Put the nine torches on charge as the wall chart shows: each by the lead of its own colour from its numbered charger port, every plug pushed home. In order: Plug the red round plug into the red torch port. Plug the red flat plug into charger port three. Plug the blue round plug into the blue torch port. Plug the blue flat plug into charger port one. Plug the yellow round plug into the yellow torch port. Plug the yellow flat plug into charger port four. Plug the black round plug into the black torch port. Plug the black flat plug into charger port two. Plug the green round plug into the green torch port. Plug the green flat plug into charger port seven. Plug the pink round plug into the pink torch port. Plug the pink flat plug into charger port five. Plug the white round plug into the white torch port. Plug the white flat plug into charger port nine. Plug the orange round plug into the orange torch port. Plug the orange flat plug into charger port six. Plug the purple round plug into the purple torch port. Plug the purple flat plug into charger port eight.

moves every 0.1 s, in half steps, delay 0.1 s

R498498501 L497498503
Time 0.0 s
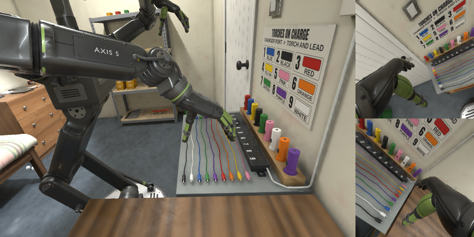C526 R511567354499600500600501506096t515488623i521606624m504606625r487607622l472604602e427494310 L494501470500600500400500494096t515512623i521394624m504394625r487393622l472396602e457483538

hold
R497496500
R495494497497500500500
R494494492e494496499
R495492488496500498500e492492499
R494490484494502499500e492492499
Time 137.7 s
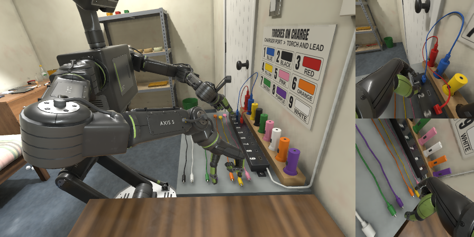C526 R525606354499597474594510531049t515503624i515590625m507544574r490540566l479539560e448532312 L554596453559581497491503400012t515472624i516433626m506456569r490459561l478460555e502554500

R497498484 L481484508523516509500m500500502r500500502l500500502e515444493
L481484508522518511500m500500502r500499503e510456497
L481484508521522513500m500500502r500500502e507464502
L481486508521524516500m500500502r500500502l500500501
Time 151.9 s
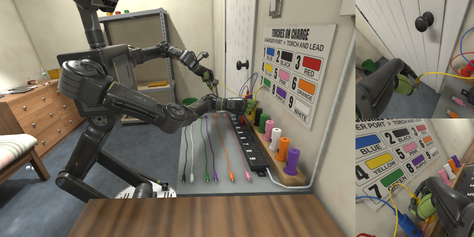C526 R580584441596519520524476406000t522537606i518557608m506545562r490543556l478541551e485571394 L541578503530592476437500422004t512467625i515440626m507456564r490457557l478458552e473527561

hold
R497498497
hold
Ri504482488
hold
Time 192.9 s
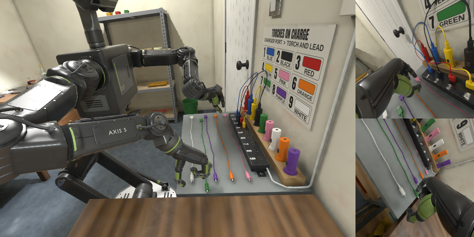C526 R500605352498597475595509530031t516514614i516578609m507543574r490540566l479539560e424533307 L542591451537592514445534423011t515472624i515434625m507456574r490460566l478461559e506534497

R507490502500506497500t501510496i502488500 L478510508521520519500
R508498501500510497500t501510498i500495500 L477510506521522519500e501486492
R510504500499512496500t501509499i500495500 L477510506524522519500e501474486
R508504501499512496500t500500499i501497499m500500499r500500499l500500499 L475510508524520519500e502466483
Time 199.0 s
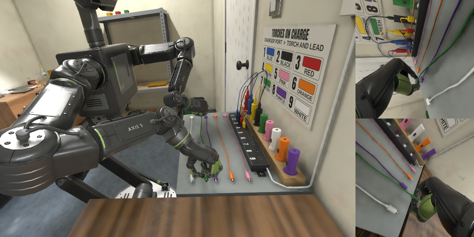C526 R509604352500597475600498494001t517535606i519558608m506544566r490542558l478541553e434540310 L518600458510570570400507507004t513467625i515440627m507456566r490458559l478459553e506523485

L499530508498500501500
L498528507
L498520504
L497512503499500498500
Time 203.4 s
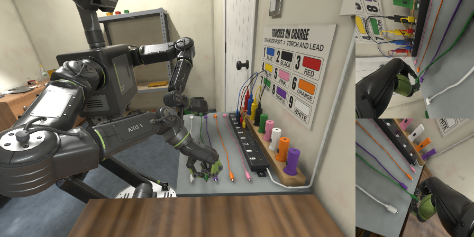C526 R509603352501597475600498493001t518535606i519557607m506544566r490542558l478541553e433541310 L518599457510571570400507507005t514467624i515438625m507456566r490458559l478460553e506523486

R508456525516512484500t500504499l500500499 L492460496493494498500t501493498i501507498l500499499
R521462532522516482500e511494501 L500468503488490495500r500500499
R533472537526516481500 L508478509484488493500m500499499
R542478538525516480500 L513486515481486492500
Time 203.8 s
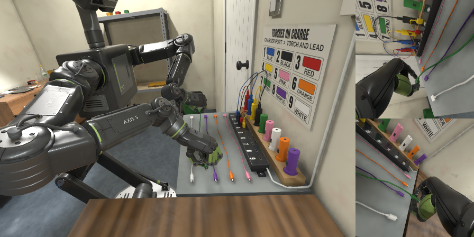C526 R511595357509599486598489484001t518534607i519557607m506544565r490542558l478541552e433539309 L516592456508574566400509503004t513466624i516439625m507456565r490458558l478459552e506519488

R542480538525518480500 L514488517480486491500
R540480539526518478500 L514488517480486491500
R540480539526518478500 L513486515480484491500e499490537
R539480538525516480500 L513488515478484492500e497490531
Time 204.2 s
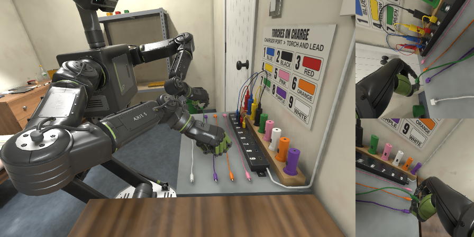C526 R521591365524597503592479468001t518534607i519557607m506544565r490542558l478541552e439543311 L520590459507583555401514491005t513466624i516439625m507455564r490458557l478459552e506518496

R539482538525516480500 L514488517478486492500
R540482539525518477500 L514488517480486491500e495486532
R540482539526518478500 L514488517480486491500e493476526
R540482539526518478500 L511488517481484492500e493480526
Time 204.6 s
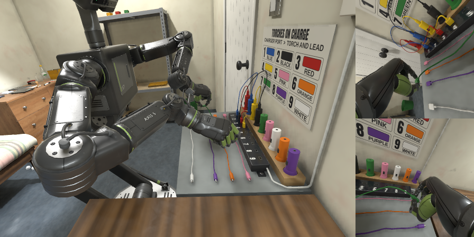C526 R531587374540590517583472452001t518534607i519557607m506544565r490542558l478541552e446549315 L523588461506590542404517477005t513466624i516439625m507455564r490458557l478459552e505515503

R540482539525518480500 L511490517481484492500e494492531
R540482542525518480500 L513490515480486491500
R541482541523518478500 L514488517480486491500
R540482542525518477500 L512488518478486492500
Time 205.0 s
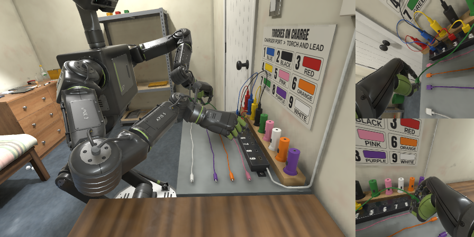C526 R541583382555579526571471436001t518534607i519557607m506544565r490542558l478541552e454558322 L526586464508595529409519464005t513466624i516439625m507455564r490458557l478459552e504513510

R539484541526516478500 L511488517478486492500
R539484541526516478500 L511490517481484492500
R540484539525518480500e536534553 L513490515481484492500
R541484541525518480500e537532558 L513490515480486491500
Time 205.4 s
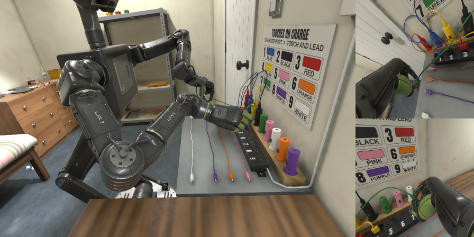C526 R551579391571563532558474423001t518534607i519557607m506544565r490542558l478541552e461567332 L529584466511598515414517451005t513466624i516439625m507455564r490458557l478459552e502513518

R543482543523518478500t500504498i500496498m500501499r499501499e534532563 L511490517480486491500
R540484542523518478500e532532567 L511490517480486491500
R540484542526518478500t501505497i501496498e530526568 L511488517480486491500
R541486541526518478500t501504498 L511490517480486491500
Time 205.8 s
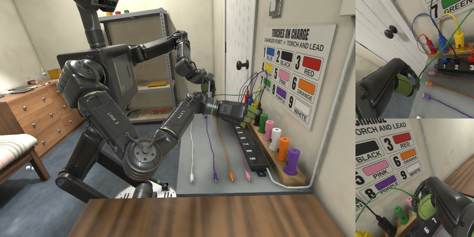C526 R561576399584545531543481412001t517535607i519557607m506545564r490543557l478541552e468573345 L533582469516599501421513440005t513466624i516439625m507455564r490458557l478459552e500514525

R543490540525516480500l501501500 L511490514480484491500
R547502539522514482500t500504498 L511492514479484494500
R548512536520514483500t500505498i501495497l500501499 L511490514479486494500
R538518528515512487500t500506497i501494497m500500499r500500499e509520570 L510490515480486491500
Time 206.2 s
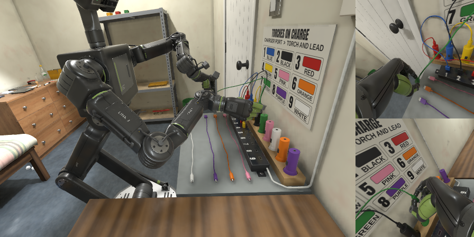C526 R571574408592527527530493405001t518535606i519557607m506545564r489543557l478542552e474578360 L536581472522597488429508430005t513466624i516439625m507455564r490458557l478459552e497516532

R525520518509506492500t501507497i501493496e501518551 L509490514482486491500
R511516507t501508497i501492496 L508490509486490493500
R502510499502502499500t501507497i501493496 L505492503491494495500
Rt501504499i501496498
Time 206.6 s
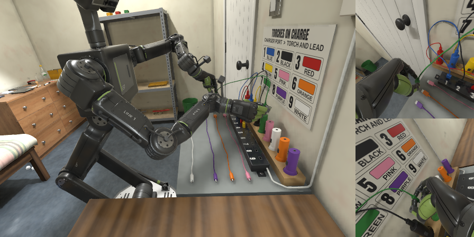C526 R578578412595519524524499403001t518535606i519557607m506545563r490543556l478542551e476581371 L539579474529593478436501423005t513466624i516439625m507455564r490458557l478459552e494518538

Rt500503499
L497498500500500500500
Rm500500501
hold
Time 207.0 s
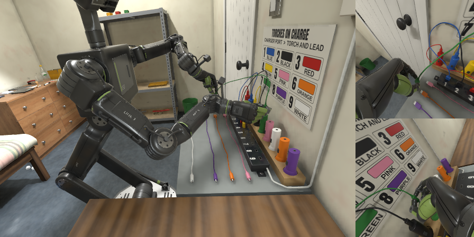C526 R578579412596519523524499403001t518535606i519557608m506545563r490543556l478542551e475581371 L539578474530592476437500422005t513466624i516439625m507455564r490458557l478459552e494518538

hold
R497498497 L497498497
R496498495
L497498497
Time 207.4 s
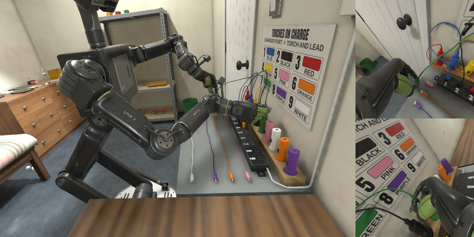C526 R578578412595519523524499403001t517535606i519557608m506545564r490543556l478542551e475581371 L539579474530592476437500422005t513466624i516439625m507455564r490458557l478459552e494518538

hold
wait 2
R498502501502500499500
R498508501
R498508501502500499500
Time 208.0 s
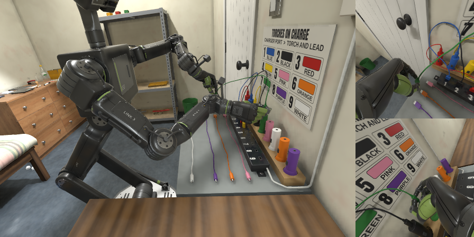C526 R578579412596518523524499403001t517535606i519557608m506545564r490543556l478542551e475582371 L539579474530592476437500422005t513466624i516439625m507455564r490458557l478459552e494518538

R497506500
R497506500
R497506497497500500500
R497506497494500499500
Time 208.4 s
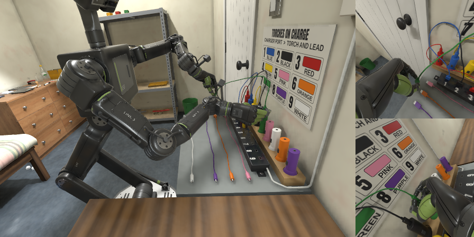C526 R578581412596518523524499403001t517535606i519557608m506545564r490543556l478542551e475582372 L539579474530592476437500422005t513466624i516439625m507455564r490458557l478459552e494518538

R497508497493500498500
Rt501505498i501495498
Rt501506497i501494497m500500499
Rt500507497
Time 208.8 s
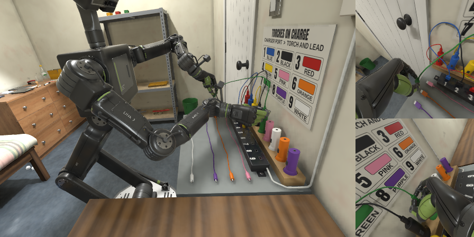C526 R578581412596517523524495403001t518535606i519557607m506545564r490543556l478542551e474582372 L539578474530592476437500422005t513466624i516439625m507455564r490458557l478459552e494518538

Rt500508497i501493496
Rt500508496i501492495
R499502498498500501500t500511495i501489494
R499504498494500502500t501516491i502484490m500500501
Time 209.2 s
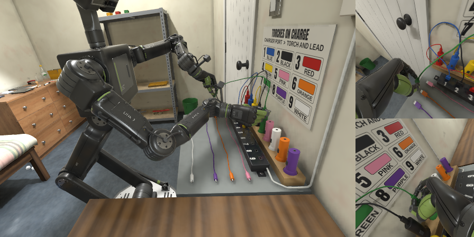C526 R578582412596517523524495403000t519536606i520557607m506545563r490543556l478542551e474582372 L539579474530592476437500422005t513466624i516439625m507455564r490458557l478459552e494518538

R499506498490500503500t501518490i503483489
R499512498488500502500t501518489i504482488m500499500
R497516497489500499500m500500499
R497520497489500499500
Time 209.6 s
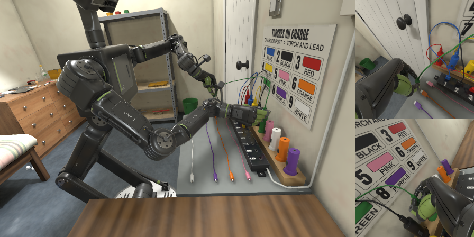C526 R578582412596520522524490403000t519536606i519557608m506545563r490543556l478542551e475582372 L539579474530592476437500422005t513466624i516439625m507455564r490458557l478459552e494518538

R496524495492500499500
R496524495492500499500
R496520495493500501500
R497508497503500503500
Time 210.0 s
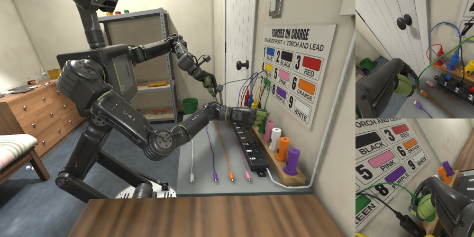C526 R578584412596519521524483404000t521536606i519556607m506545563r490543556l478542551e474582372 L539578474530592476437500422005t513466624i516439625m507455564r490458557l478459552e494518538

R496500498511500504500
R497498500510500502500
hold
hold
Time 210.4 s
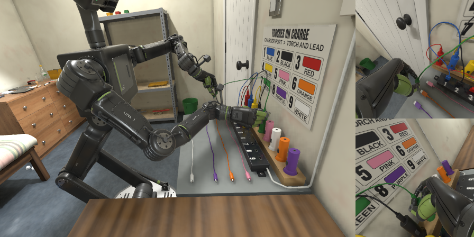C526 R578584412596520521524487404000t520536606i519557608m506545563r490543556l478542551e474583372 L539579474530592476437500422005t513466624i516439625m507455564r490458557l478459552e494518538

hold
hold
R497498497t499509495i502490494
Rt501500500i500499500e506494498
R497498497501502502500t500498500i500502500
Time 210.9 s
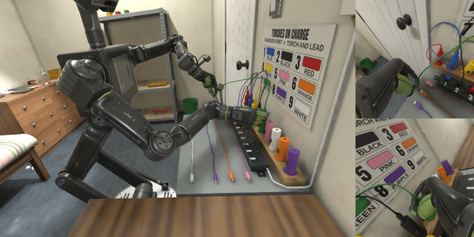C526 R578584412596520522524487404000t520536606i519557608m506545563r490543556l478542551e474583372 L539579474530592476437500422005t513466624i516439625m507455564r490458557l478459552e494518538

R496496498t500496501i499504500
R485490497504502507500t499493501i499508499m500499503r500499502l500499501
R472484492506502513500t498492502i499507500m500499507r501497503l501498504
R460480483503498516500t498497500m500498507r500498506l501499503
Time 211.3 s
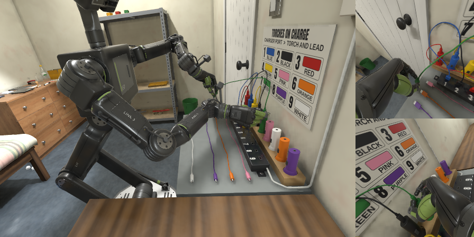C526 R576583411595523521523490403009t520530607i518563607m506544564r490542557l478541552e474582371 L539579474530592476437500422005t513466624i516439625m507455564r490458557l478459552e494518538

R454480476498494517500i500501500m500499507l501499505
R450484464490486513500m500500505r500500503e477496431
R446488456483478511500r500500502l500500503e468488410
R445490452479474509500r500500502l500500502e460480401
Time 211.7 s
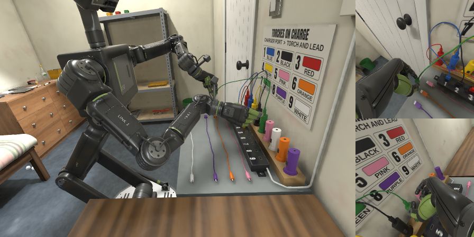C526 R566580406590535526531489406011t518528607i518565608m506543573r490540562l478540557e470583361 L539579474530592476437500422005t513466624i516439625m507455564r490458557l478459552e494518538

R448490452479474507500m500500501r500500502e455474405
R455492462484478506500r500500502e462472422
R468494474488484505500r500500502
R484496487493492504500l501499501
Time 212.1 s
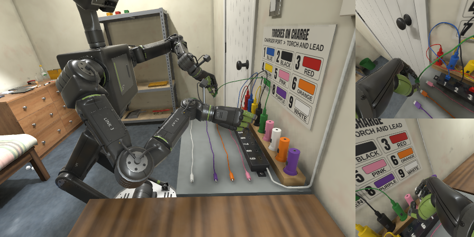C526 R555579397583544536548479415011t518529607i518565608m506543574r490540565l478540558e461578342 L539578474530592476437500422005t513466624i516439625m507455564r490458557l478459552e494518538

hold
hold
hold
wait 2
B500496499
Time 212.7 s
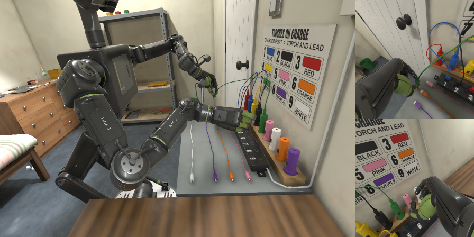C526 R554579396581546536550478416011t518529607i518565608m506543574r490540566l479539559e460576339 L539579474530592476437500422005t513466624i516439625m507455564r490458557l478459552e494518538

B498485497
B496471494
B494458491
B493450488
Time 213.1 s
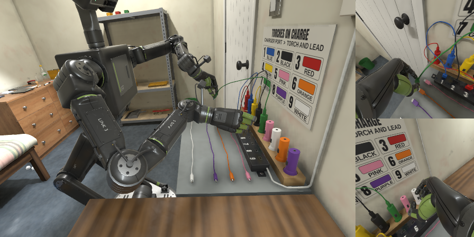C526 R553579391582546535549477416011t518529607i518565608m506543574r490540566l479539559e457576332 L538579469530592475436500423005t513466624i516439625m507455564r490458557l478459552e493518531

B492449488
B493454490
B495465493
B497480495
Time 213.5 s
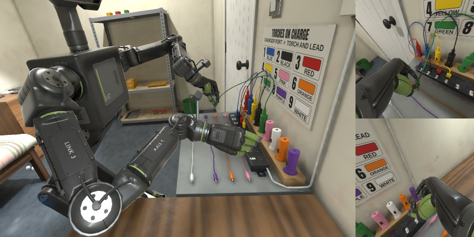C526 R546579363583545533546478414011t518529607i518565608m506543574r490540566l479539559e449576310 L534578441529592475434501425005t513466624i516439625m507455564r490458557l478459552e492518508

hold
hold
hold
hold
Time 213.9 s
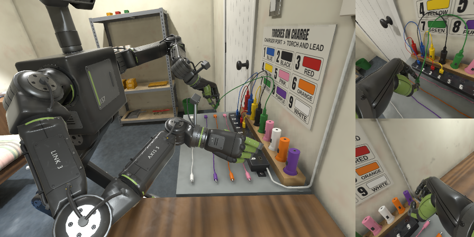C526 R544579358583546532546478414011t518529607i518565608m506543574r490540566l479539559e447576305 L533579437529592475433500426005t513466624i516439625m507455564r490458557l478459552e491518503

L495496491500500500500
hold
hold
L500498503
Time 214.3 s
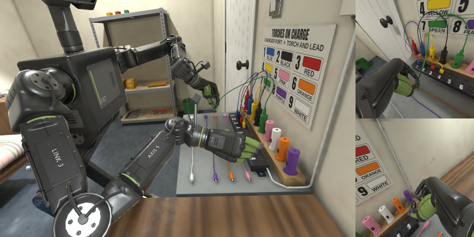C526 R544579358583545532546478414011t518529607i518565608m506543574r490540566l479539559e447576305 L533579436529592474433500426005t513466624i516439625m507455564r490458557l478459552e491518503

hold
hold
hold
R495500491495496504500t499490500i499511500 L502502483497494497500
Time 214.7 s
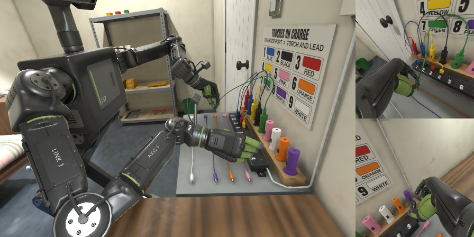C526 R544579358583546532546478414011t518529607i518565608m506543574r490540566l479539559e447576305 L533579436529592474433500425005t513466624i516439625m507455564r490458557l478459552e491518503

R489504480489490506500t497484508i497520512 L509506464495486494500
R485508469483484511500t498481515i498520518 L517510439491478489500
R481512461480480514500t499484515i499512514 L523512424490472488500
R480512457477478513500t502489509i500506505 L524514418489470486500e535526401
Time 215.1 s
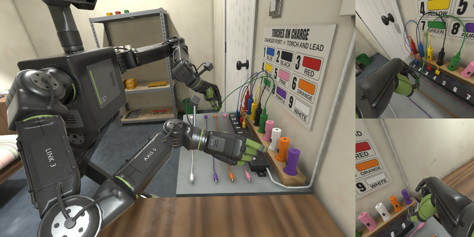C526 R542580355578552534552474419035t516514615i515585620m506543574r490540566l479539559e444572300 L535580429535590474441499420005t513466624i516439625m507455564r490458557l478459552e496521494

R477512457476476515500t500495503i500502501 L525516417486470486500e527526395
R477510459477476516500t500499501 L524516418486470486500t500491497i501508498m500500499r499499499l500500499e519536397
R478510461477476516500t500499500 L525514417487470485500t500493498i501507498e510568401
R481510461476478515500t499500500 L526514419487470485500t500491498i501508498e497596404
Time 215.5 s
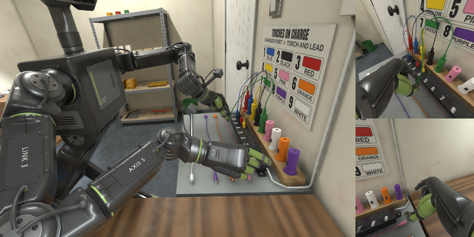C526 R538584345566566537568469434048t516504624i515590625m506543574r490540566l479539559e436562289 L541584411549584475460496408004t513466623i516439625m507455564r490457557l478459552e501527473

R481514461474478516500 L527520426486470486500t501493498e485600406
R480512462476478515500t499500500 L537520444486470486500t502491497i502510497e479578414
R478512464477478516500 L544522462487470485500t502489497i502511497r500500499e473564423
R483508470482482512500 L545524479489474486500t502487496i502513496e472554438
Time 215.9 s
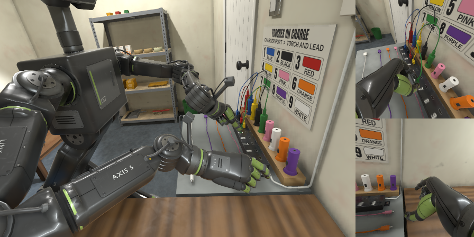C526 R533588337551579533581467452048t515504624i515590625m506543574r490540566l479539559e430552282 L549587395562576480481489402004t512466623i516439625m507455563r490457557l478459551e499546453

R488504479486488509500 L538526490491480489500t502486495i501514495e474544449
R492502491494494505500 L523524499494488492500t503484494i502516494e482532468
R497498500 L510516502498494494500t503485495e487520485
L504508505t503487496i502513496
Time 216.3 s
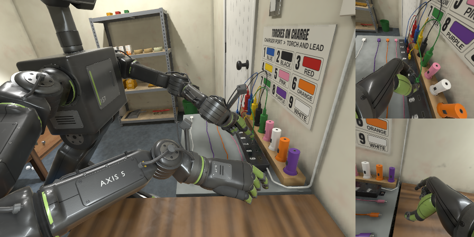C526 R530590331542586530588469464048t515504624i515590625m506543574r490540566l479539559e427546280 L557593391569571486496484401003t512465623i515439625m507455563r490457556l478459551e493555442

R498496501499500498500 Lt502492498i501508498
Lt503494498i501506498
hold
Lt502494498
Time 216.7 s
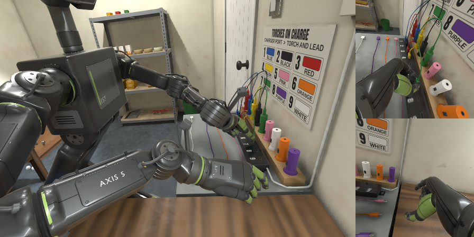C526 R530590331542586530588469464048t515504624i515590625m506543574r490540566l479539559e427546280 L557594392571570486497484401004t512466623i516438626m507455563r490457556l478459551e493557441

hold
R499498506 L498496504
L499496506
hold
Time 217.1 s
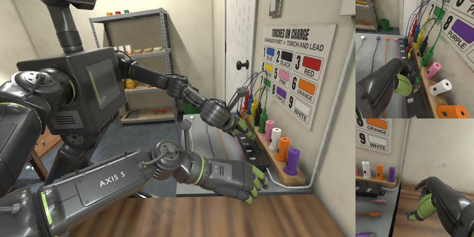C526 R530590332543586530588469464048t515504624i515590625m506543574r490540566l479539559e427546280 L557594392571570486496484401004t513466623i516439625m507455563r490457556l478459551e493557442

R498498504
hold
hold
L494502499499494496500e489514483
L490510498501488494500e479526471
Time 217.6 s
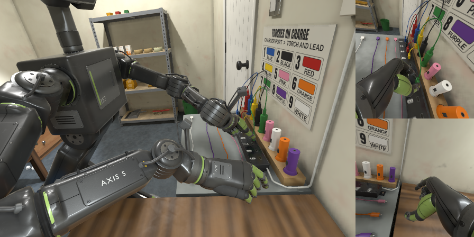C526 R530590332543586530588469464048t515504624i515590625m506543574r490540566l479539559e428547280 L558594392571570486496484401004t513466623i516439625m507455563r490457556l478459551e493557442

L492512499t501492498i501507498e483522476
L497506503t501493498
L498502507
L498504507502500499500r500500501
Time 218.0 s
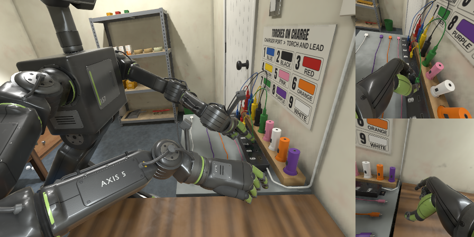C526 R530590332542586530588469464048t515504624i515590625m506543574r490540566l479539559e428547280 L557596392573568490501484401004t513466623i516439625m507455563r490457556l478459551e490561439

L497502503510500500500
L497502497518500500500e497480468
L499502493521500501500t500491498i501508498
R498498501 L502502493518498500500t500490497i501510497r500500499
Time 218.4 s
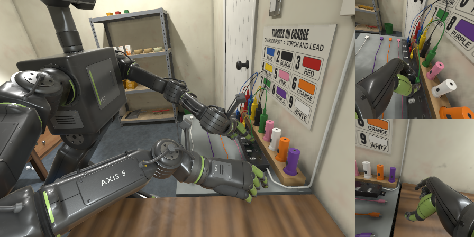C526 R530590332543586530588469464048t515504624i515590625m506543574r490540566l479539559e428547280 L556597392573568495501491400004t514466623i516439625m507455563r490457557l478459551e489559436

Lt500488496i501512496
L498502501504500502500t500487496i502514496
Lt500486495i502516495
Lt500485495
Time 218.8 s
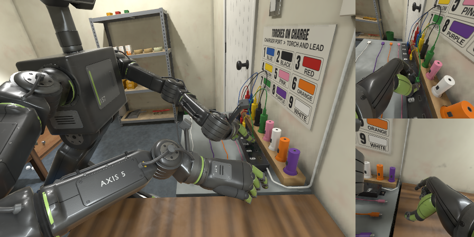C526 R530590332543586530588469464048t515504624i515590625m506543574r490540566l479539559e428547280 L557597391573568502502500400003t514465623i516438625m507455563r490457556l478459551e488557431

Li502516494
hold
hold
L501502502498500504500
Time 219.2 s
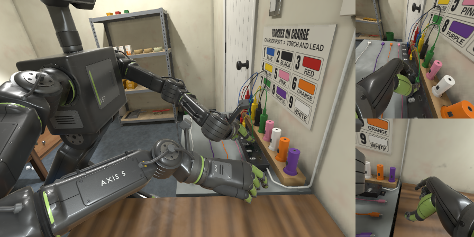C526 R530590332543586530588469464048t515504624i515590625m506543574r490540566l479539559e428547280 L557597391573568502502501400003t513465623i515439625m507455563r490457556l478459551e488557431

L503504500499500508500
L502506499499500508500
L500510500
hold
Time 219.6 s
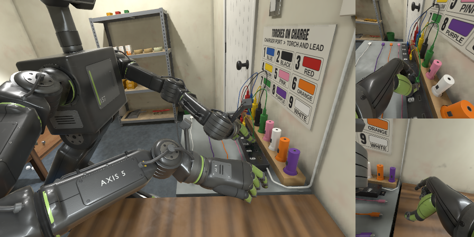C526 R530590332543586530588469464048t515504624i515590625m506543574r490540566l479539559e428547280 L557597391570571502502500400003t513465623i515439625m507455563r490457556l478459551e488556429

L498510501
hold
hold
L498510501
L500512500t502475489i505526489
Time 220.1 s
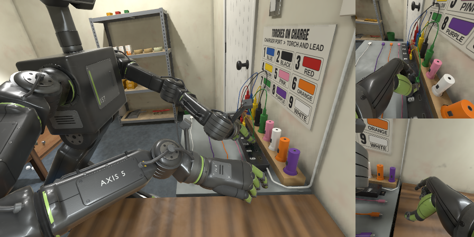C526 R530590332543586530588469464048t515504624i515590625m506543574r490540566l479539559e428547280 L557597391570571502502500400003t513465623i516439625m507455563r490457556l478459551e487556429

L500516500t504464481i507536480
L500518500t504464481i507537480
L500522500i507537479
L500524500
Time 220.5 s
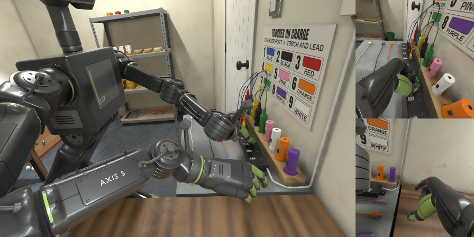C526 R530590332543586530588469464048t515504624i515590625m506543574r490540566l479539559e428547280 L557598390571571502502501400002t513463623i516439625m507455563r490457556l478459551e487557428

L500520503i506538479
L500522503t507466482i506538478
hold
hold
